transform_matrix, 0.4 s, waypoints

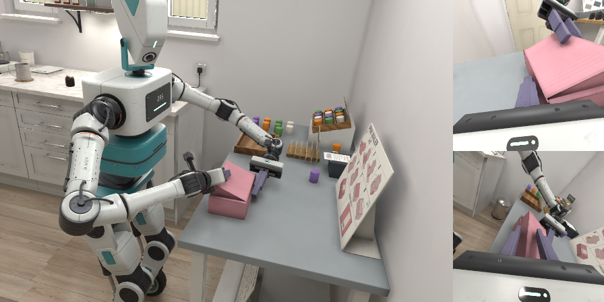R 394 -24 966, 15 93 -33, 89 1 45, 42. L 519 8 893, -14 -91 -38, -99 15 2, 0. Base. Camera 623 -1055 1554, -19 89 -42, 97 24 7
right matrix: -0.420 0.894 0.153 0.394 0.365 0.012 0.931 -0.024 0.831 0.447 -0.331 0.966; gripper: 0.042
left matrix: -0.039 -0.989 -0.142 0.519 -0.377 0.146 -0.915 0.008 0.925 0.018 -0.379 0.893; gripper: 0.000
base: 0.000 0.000 0.000

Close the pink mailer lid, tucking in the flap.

right matrix: -0.199 0.978 0.062 0.391 0.368 0.016 0.930 -0.024 0.908 0.208 -0.363 0.955
